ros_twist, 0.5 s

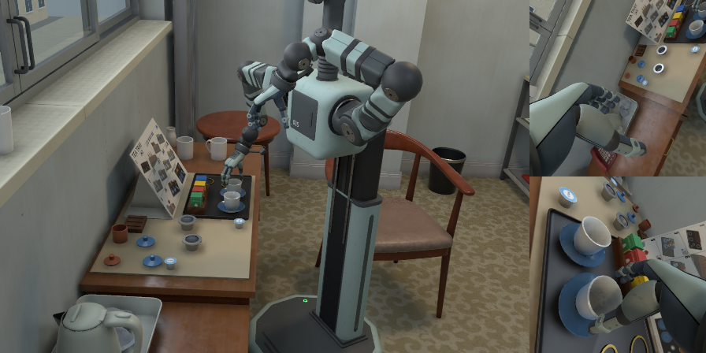R 115 -502 714, 0 -1 -100, 96 27 0, 75, tips 12 -4 105, 20 83 105, 5 83 105, -8 34 55. L 333 156 1201, -12 13 -98, -64 75 18, 70, tips 13 2 105, 17 -81 105, 3 -81 105, -11 -81 102. Base. Camera 1013 1326 1678, -45 -79 -42, -88 48 4

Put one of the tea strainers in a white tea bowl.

right_twist: {linear: {x: 0.001, y: 0.000, z: 0.018}, angular: {x: 0.00, y: 0.00, z: 0.00}}
right_gripper: {position: 0.076}
right_thumb: {thumb_x: 0.000, thumb_y: 0.000, thumb_z: 0.000}
right_index: {index_x: 0.000, index_y: 0.000, index_z: 0.000}
right_middle: {middle_x: 0.000, middle_y: 0.000, middle_z: 0.000}
right_ring: {ring_x: 0.000, ring_y: 0.000, ring_z: 0.000}
left_twist: {linear: {x: 0.001, y: 0.000, z: 0.000}, angular: {x: 0.00, y: 0.00, z: 0.00}}
left_gripper: {position: 0.071}
left_thumb: {thumb_x: 0.000, thumb_y: 0.000, thumb_z: 0.000}
left_index: {index_x: 0.000, index_y: 0.000, index_z: 0.000}
left_middle: {middle_x: 0.000, middle_y: 0.000, middle_z: 0.000}
left_ring: {ring_x: 0.000, ring_y: 0.000, ring_z: 0.000}
cmd_vel: {linear: {x: 0.000, y: 0.000}, angular: {z: 0.000}}
